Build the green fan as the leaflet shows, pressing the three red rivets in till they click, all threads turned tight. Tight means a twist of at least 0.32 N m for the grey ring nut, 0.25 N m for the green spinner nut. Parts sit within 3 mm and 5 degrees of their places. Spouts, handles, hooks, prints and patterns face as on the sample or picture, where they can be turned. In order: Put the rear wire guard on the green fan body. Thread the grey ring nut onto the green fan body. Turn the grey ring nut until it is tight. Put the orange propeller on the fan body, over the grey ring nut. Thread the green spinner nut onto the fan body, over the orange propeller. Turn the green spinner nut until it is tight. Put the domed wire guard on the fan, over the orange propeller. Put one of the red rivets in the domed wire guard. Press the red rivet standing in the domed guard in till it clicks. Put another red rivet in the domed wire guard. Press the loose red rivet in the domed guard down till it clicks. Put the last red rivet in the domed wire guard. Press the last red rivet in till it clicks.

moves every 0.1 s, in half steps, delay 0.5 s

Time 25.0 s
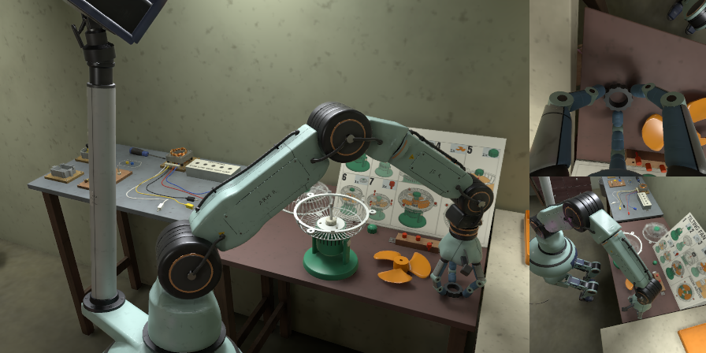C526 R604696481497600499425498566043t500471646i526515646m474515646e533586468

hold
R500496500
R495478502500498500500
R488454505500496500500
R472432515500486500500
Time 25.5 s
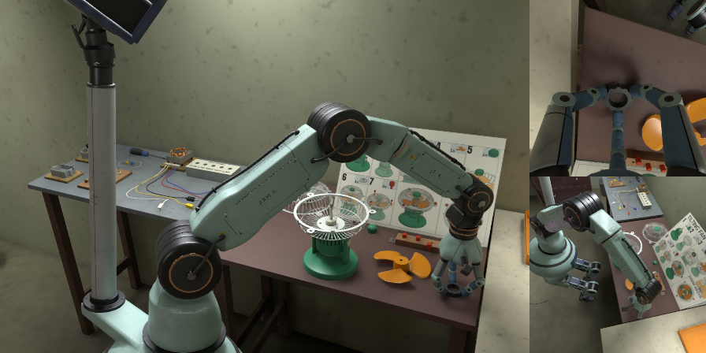C526 R604696481497600499425498566039t500473646i524514647m476514646e533586468

R455418525500474500500
R440412531499464502500
R433412536499456502500
R430418539499452502500
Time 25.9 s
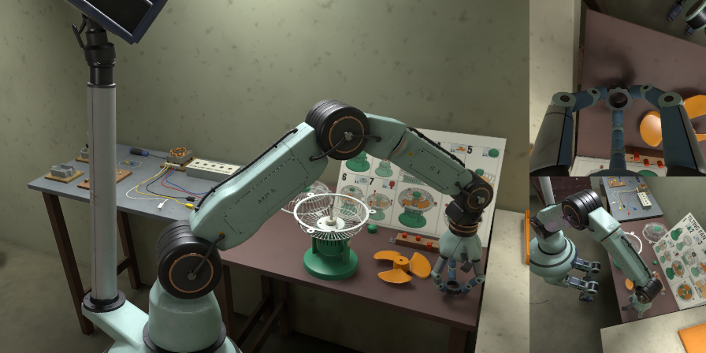C526 R604692482497600499424498565038t500474646i524514646m476514646e532585468

R424422541501452503500
R422428542501452503500
R421430544502452501500
R417436546500452500500
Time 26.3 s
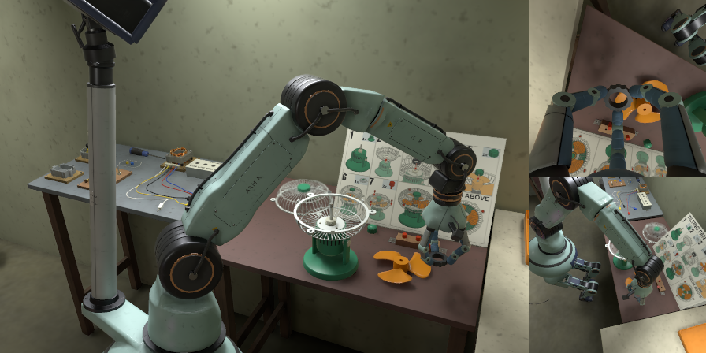C526 R593674487498600499412499547038t500474646i524514646m476514646e521572469

R415442547499452502500
R407448548501452503500
R404460547501454503500
R401478543501458503500
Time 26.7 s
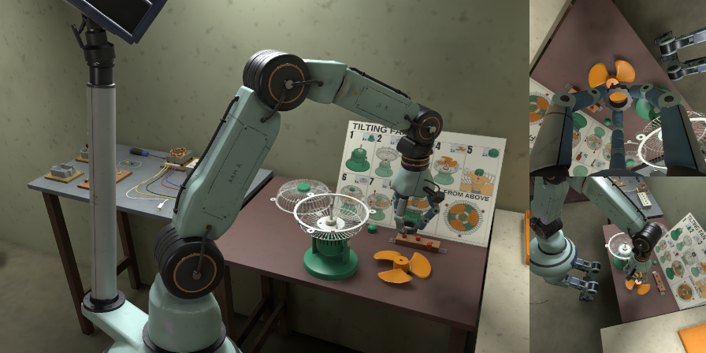C526 R576657497498600499401498512038t500474646i524514646m476514646e504560469

R404494538501464503500
R422512527499476502500
R443522517499488502500
R471516508
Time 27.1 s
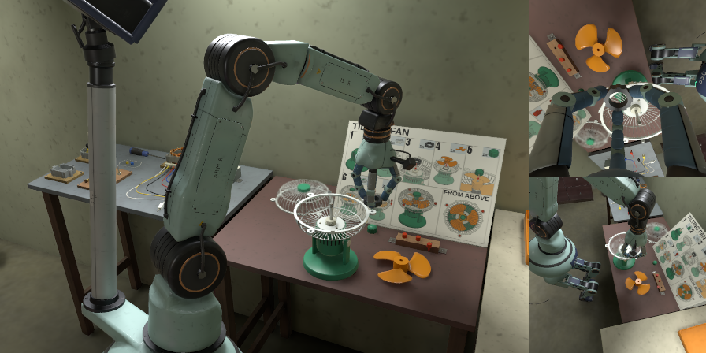C526 R559645506498600498402498479038t500474646i524514646m476514646e488551466

hold
hold
R500500500502500501500
R500500500
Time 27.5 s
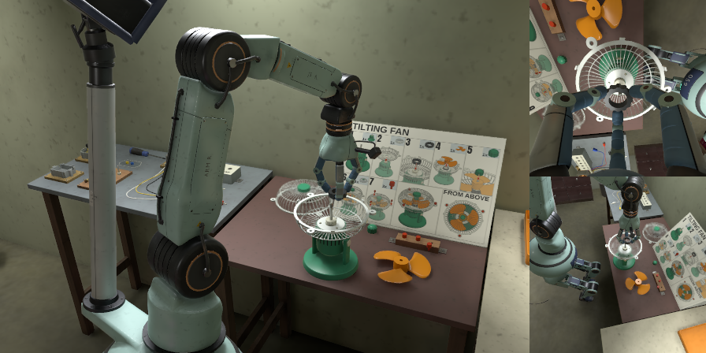C526 R538644514499600498412498453038t500474646i524514646m476514646e477547462

hold
R500504500
R500522500
R501542498503500499500
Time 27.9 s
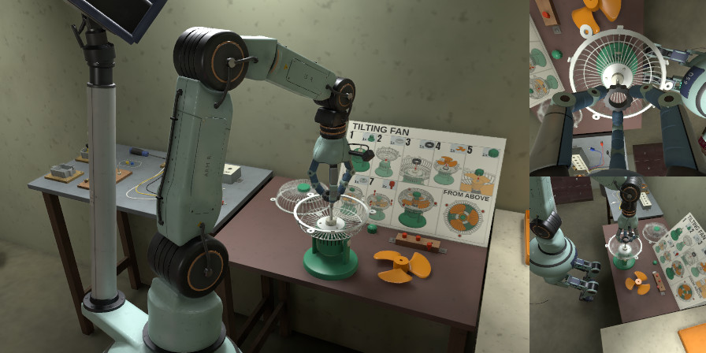C526 R535645514498600498412497453038t500474646i524514646m476514646e476547462

R500556500
R500558500
R500546500
R500532500
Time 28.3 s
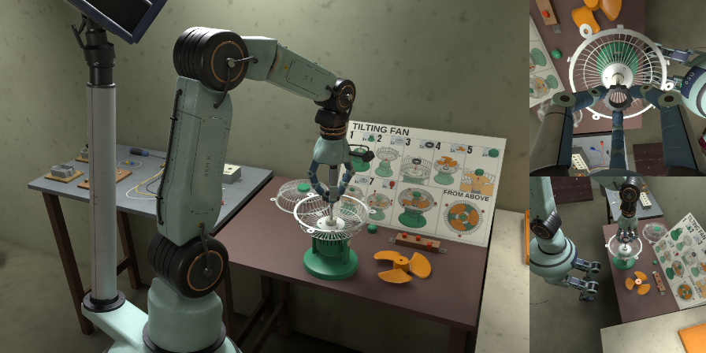C526 R535646514498600498412497453038t500474646i524514646m476514646e476547462

R500522500
R500518500
R500510500
hold
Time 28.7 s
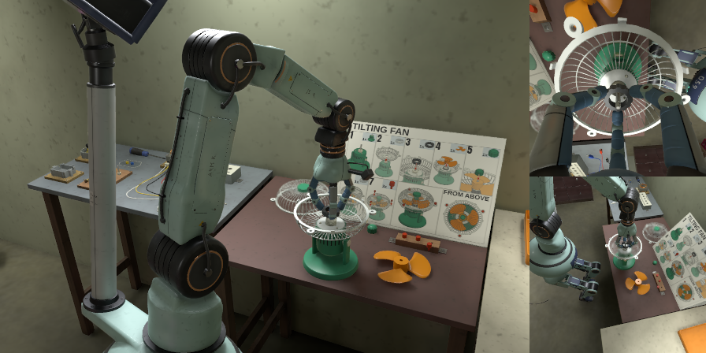C526 R535658514498600499412498453038t500474646i524514646m476514646e479549465

hold
R500504500500544500500
R500504500500588500500t500509497i488493495m512493496
R500506500499602502500
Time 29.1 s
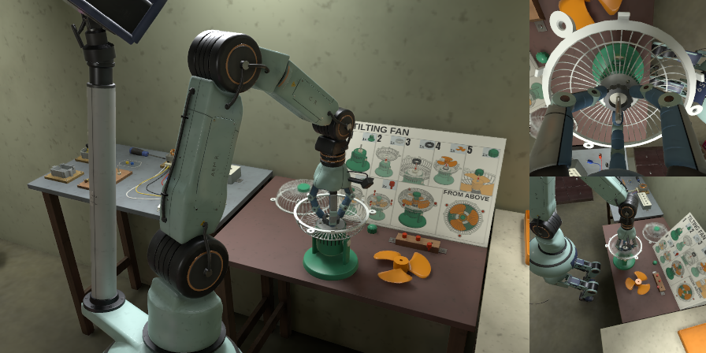C526 R535662514498600499412498453038t500474646i523514646m476514646e482550467

R500506500499606502500
R500504500500606500500
R499504502500604500500
R499504502499602502500
R500504500499602502500i488494496m510493496
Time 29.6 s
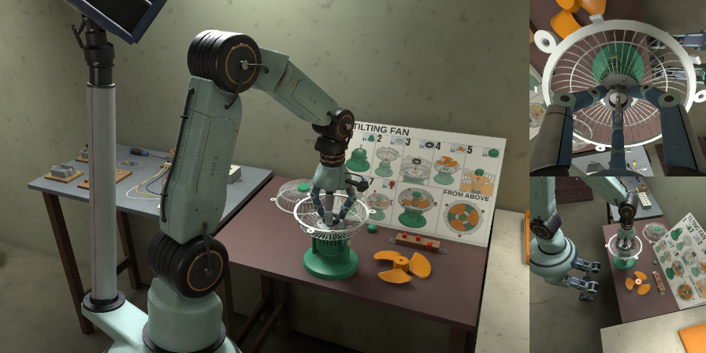C526 R535662514499600500402498483038t500474646i524514646m476514646e481550466

R500504500500606500500
R499504502500606500500
R499504502500606500500
R499504502500604500500
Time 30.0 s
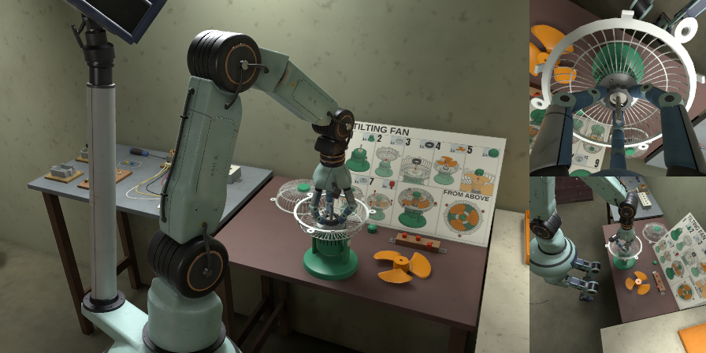C526 R535663514498600500419499558038t500474646i524513646m477514646e481550466

R501504503500604500500
R502504501501602503500i487495496
R502504501502604501500
R502504501500604500500
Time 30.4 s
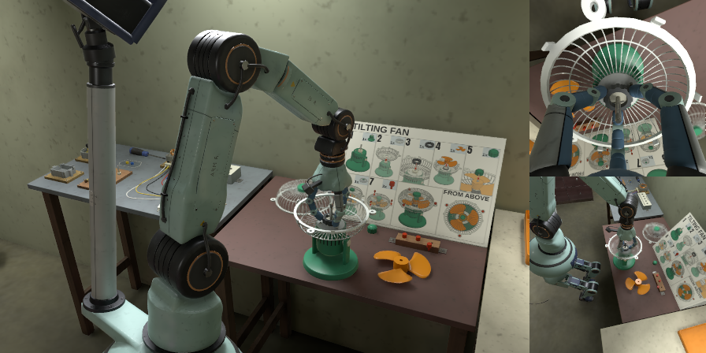C526 R535663514498600499473500596038t500474646i524513646m477514646e481550467

R501504503500604500500
R502504501500604500500
R502504501500606500500
R502504501500604500500
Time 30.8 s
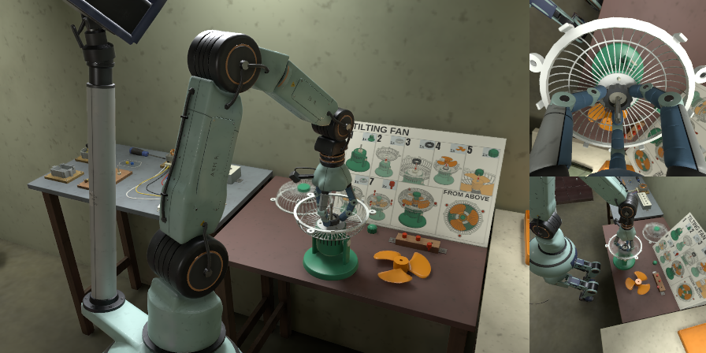C526 R535663514498600499558502582038t500473646i524513646m477513646e482550467

R502504501500606500500
R500504500500606500500
R500504500499604502500
R502504501499602502500
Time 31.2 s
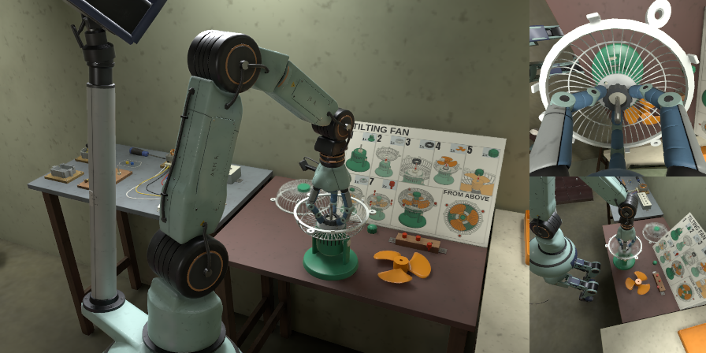C526 R535663514498600500599502517038t500473646i523513646m476513646e482550467

R500504500500602500500
R500504500500604500500i489494496
R500504500500606500500
R500504500500604500500
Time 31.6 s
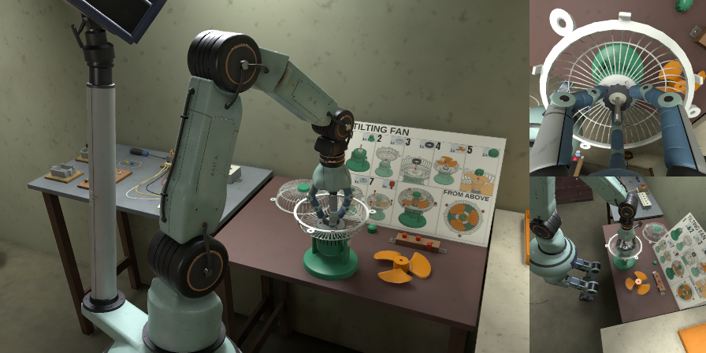C526 R535663514498600500581501441038t500473646i523514646m476513646e482550467

R500504500499604502500
R500504500499596502500
R500504500500562500500
hold
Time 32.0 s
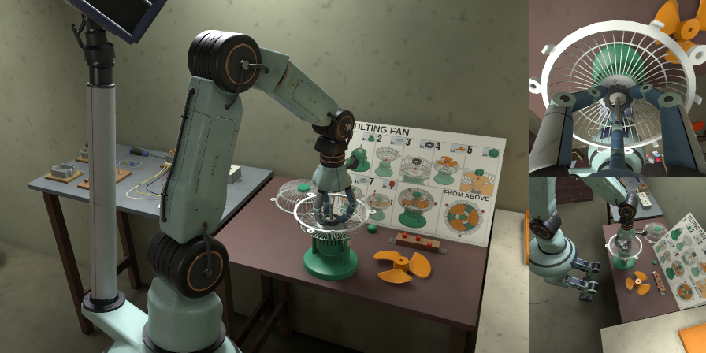C526 R535663514498600500517500401038t500474646i523514646m476513646e482550467

hold
hold
R500500500t500505498i494497498m506497498
R500498500t500499500i499500500m501500500
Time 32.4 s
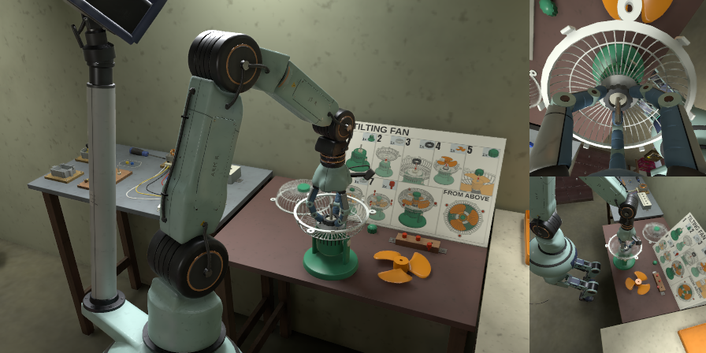C526 R535663514498600500444499417038t500474646i523514646m476514646e482550467

Rt500498500i502501500m498501500
Rt500496500i503502500m496502500
Rt500493500i506503500m494503500
R500498500500494500500t500493500i506503500m495503500
R500498500500456500500t500496500i504502500m497502500
R498498499500414500500
R498496499500396500500
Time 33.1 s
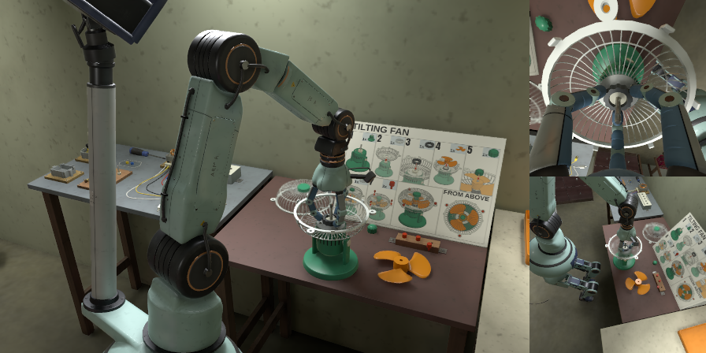C526 R535663514498600500437499423041t500472647i525514647m475514646e481550466

R501496498500394500500
R501498498500392500500
R500500500500392500500
R500500500501390498500
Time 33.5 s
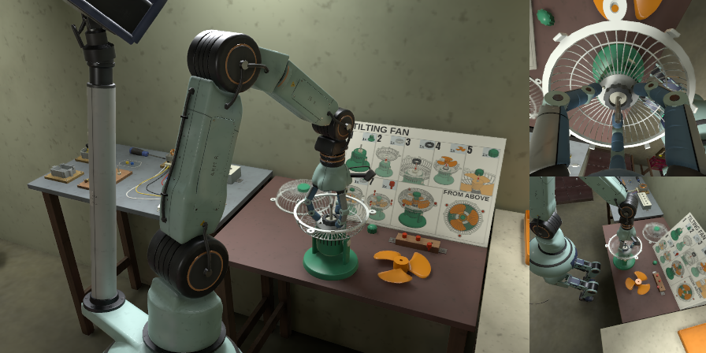C526 R535662514498600500449499414054t500465647i530517646m470517646e481549466

R500500500501392498500
R500500500500394500500
R500502500500394500500
R500502500500390500500
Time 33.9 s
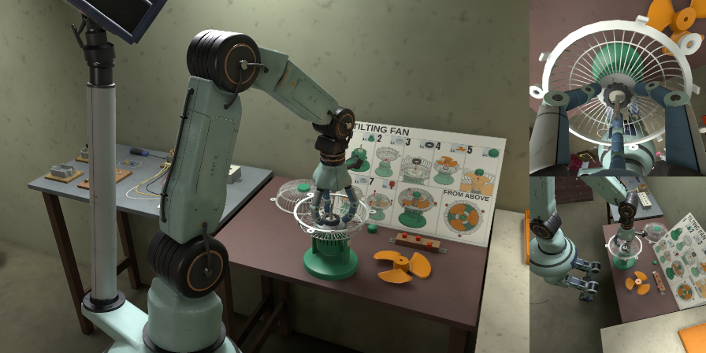C526 R535662514498600499525500403054t500465647i531518646m469518646e481549466

R500500500500392500500
R500500500500392500500
R500500500500390500500
R500500500500390500500
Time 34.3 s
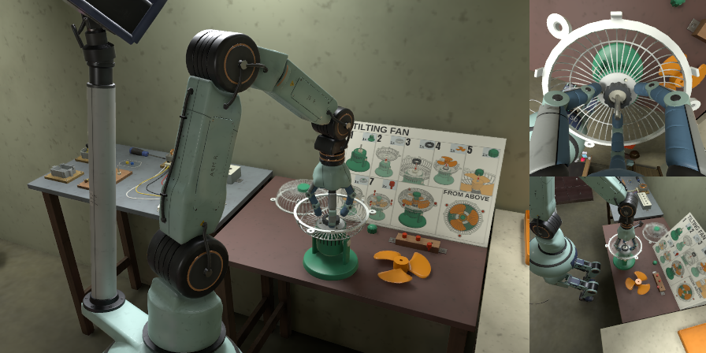C526 R535662514498600499588501453054t500465647i531518646m469518646e481549466

R500500500500392500500
R500500500500392500500
R500500500500392500500
R500500500500392500500
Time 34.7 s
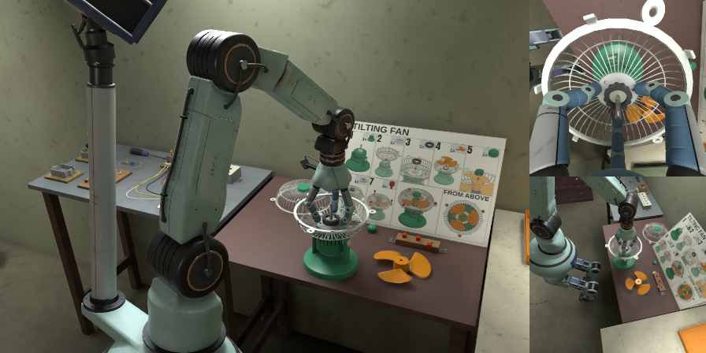C526 R535662514498600499595502532054t500465647i531518646m469518646e481549466

R500500500500394500500
R500500500501390498500
R500500500501392498500
R500500500500392500500
